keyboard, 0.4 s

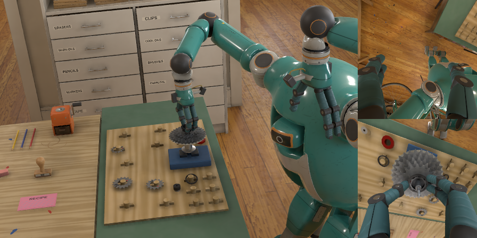R -41 933 1700, 1 100 -3, 44 -3 -90, 35, tips 0 -26 145, 12 26 146, -12 26 147. L 269 622 1127, 0 100 0, -42 0 91, 126, tips 0 75 145, 12 -74 147, -12 -74 147. Base. Camera 1092, -3 47 88, 100 7 0

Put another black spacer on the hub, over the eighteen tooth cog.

R> a1 f2 s1 z2 thumb 0 -7 1 index 0 6 1 middle 0 6 1
